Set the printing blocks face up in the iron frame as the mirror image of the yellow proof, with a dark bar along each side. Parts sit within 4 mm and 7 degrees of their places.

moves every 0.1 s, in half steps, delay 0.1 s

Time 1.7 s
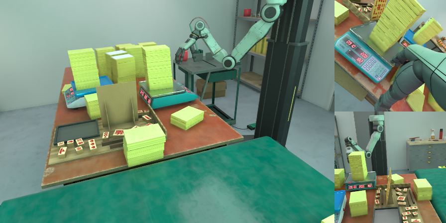C526 R533611684500600500413500450115t519487648i527625649m505626650r484626645e611612672

hold
R500496500
R500490500e500490500
R500480500e502478499
R500470500e502470499
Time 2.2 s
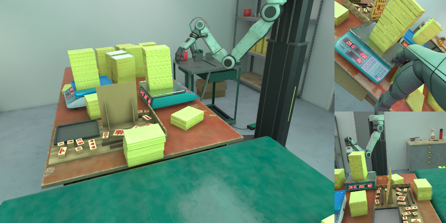C526 R533609684500600500413500450115t519487648i527625649m505626650r484626645e611611672

R500462500e500464500
R500454500e497458502
R500448500e495456503
R500454500e498458501
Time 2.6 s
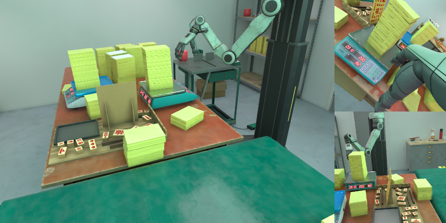C526 R533599684500600500413500451115t519487648i527625649m505626650r484626645e610603672

R502458499e500458500
R502460499e502460499
R500460500e500460500
R500462500e500462500
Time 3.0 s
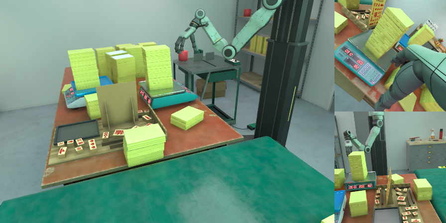C526 R533590684500600500413500451115t519487648i527625649m505626650r484626645e610594672

R500464500e502462499
R500462500e502460499
R500458500e500458500
R500456500e500458500
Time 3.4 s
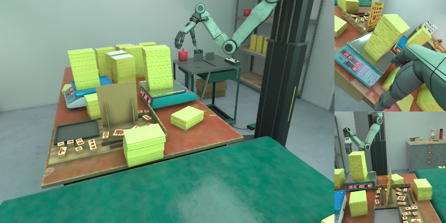C526 R533581684500600500413500451115t519487648i527625649m505626650r484626645e610585672

R500458500e500458500
R500458500e500460500
R502462499e502462499
R502460499e500460500
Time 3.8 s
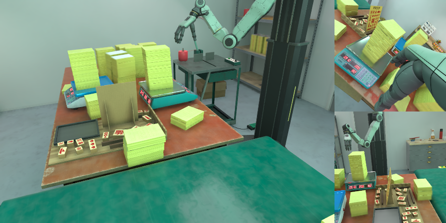C526 R533571684500600500413500451115t519487648i527625649m505626650r484626645e610575672

R500462500e500460500
R500462500e500460500
R500460500e500460500
R500458500e500460500
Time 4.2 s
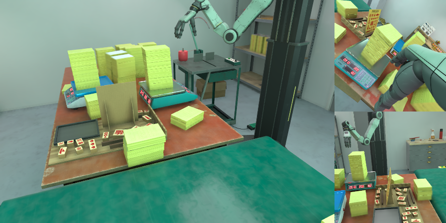C526 R533563684500600500413500451115t519487648i527625649m505626650r484626645e610567672

R500460500e500460500
R500466500e503462498
R500476500e507468496
R500486500e505482497
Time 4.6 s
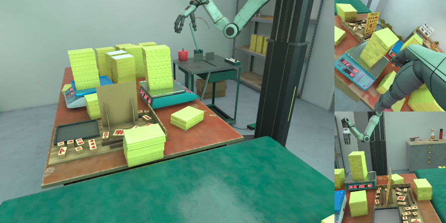C526 R533555684500600500413500450115t519487648i527625649m505626650r484626645e610558672

hold
hold
hold
hold
hold
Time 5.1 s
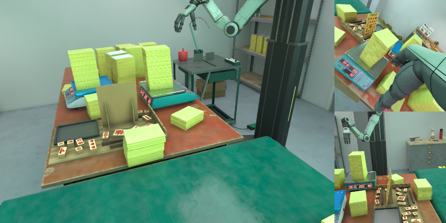C526 R533554684500600500413500451115t519487648i527625649m505626650r484626645e611555672

B500500503
B500500509
B500500517
B500500524
R500500496 B500500532
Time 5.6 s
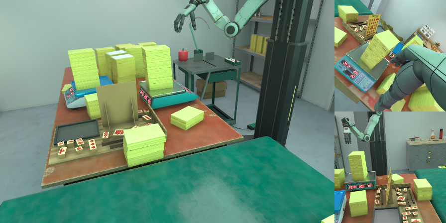C526 R533554680500600500414500448115t519487648i527625649m505626650r484626645e610555670

B500500539
B500500545
B500500550
B500500555
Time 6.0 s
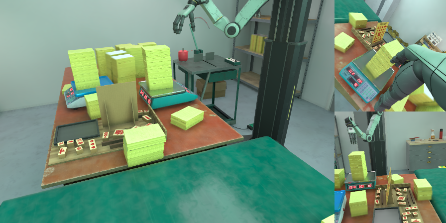C526 R530554663500600500421500439115t519487648i527625649m505626650r484626645e609555662

R501498497 B500500559
B500500562
B500500564
B500500565
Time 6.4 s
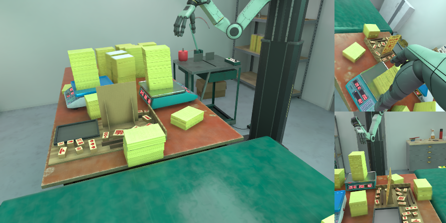C526 R531554635500600500433500425115t519487648i527625649m505626650r484626645e608555649

B500500565
B500500565
B500500563
B500500561
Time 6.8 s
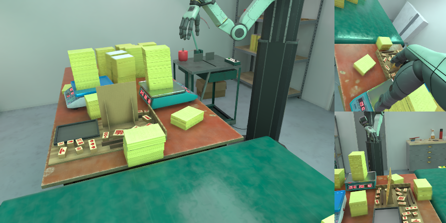C526 R537554606500600500450500414115t519487648i527625649m505626650r484626645e610555635

B500500557
B500500553
B500500548
B500500542
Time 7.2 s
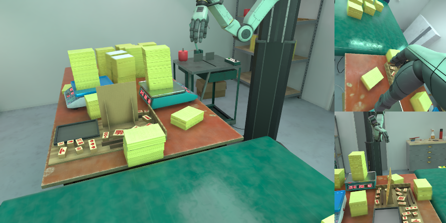C526 R547554581500600500466500406115t519487648i527625649m505626650r484626645e614555622

R499500503 B500500536
B500500529
B500500522
B500500514
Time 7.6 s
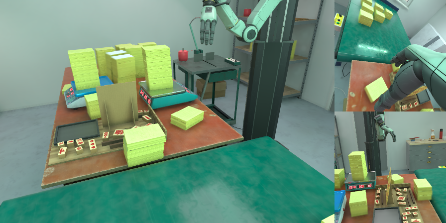C526 R556554567500600500477500403115t519487648i527625649m505626650r484626645e618555615

R498500501
B503500501
B509500499
B516500499
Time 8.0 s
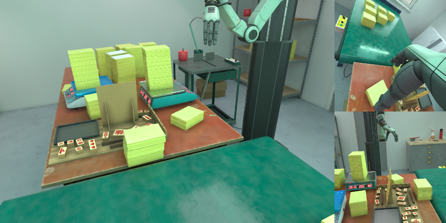C526 R558554563500600500480500402115t519487648i527625649m505626650r484626645e618555613

B524500499
B531500499
B537500498
B542500498
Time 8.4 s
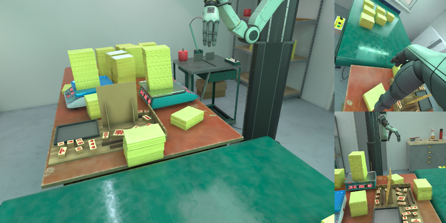C526 R556553554500600500479500402115t519487648i527625649m505626650r484626645e616555604

R500500500 B547500498
B552500498
B556500498
B559500498
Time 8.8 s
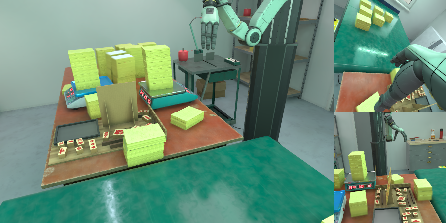C526 R551553535500600500479500402115t519487648i527625649m505626650r484626645e612555584

B561500498
B562500498
B562500498
B561500497
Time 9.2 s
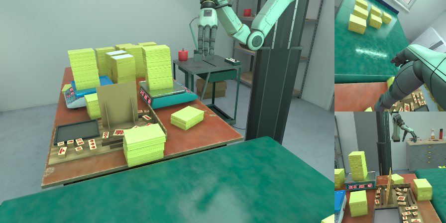C526 R545554508500600500478500402115t519487648i527625649m505626650r484626645e606555558

B560500497
B558500498
B554500498
B550500498
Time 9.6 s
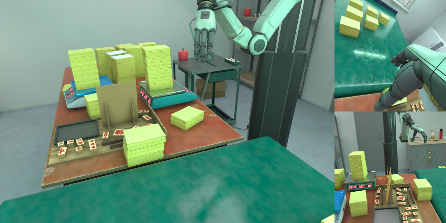C526 R539554483500600500478500403115t519487648i527625649m505626650r484626645e600555532

B546500498
B541500499
B534500499
B528500499
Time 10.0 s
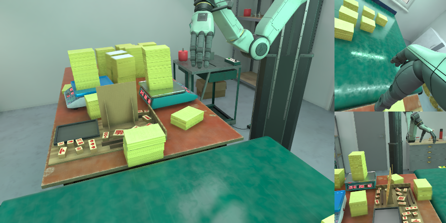C526 R533554463500600500477500403115t519487648i527625649m505626650r484626645e595555512

B521500499
B514500500
hold
B502500498
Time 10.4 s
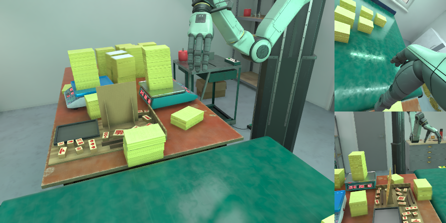C526 R531554454500600500477500403115t519487648i527625649m505626650r484626645e593555502

B501500491
B502500482
B502500473
R497500499 B503500466
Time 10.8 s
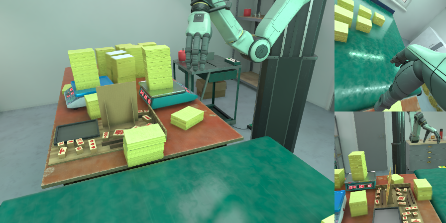C526 R529553457500600500474500403115t519487648i527625649m505626650r484626645e592555503

B504500459
B505500453
R501500502 B505500447
B506499442
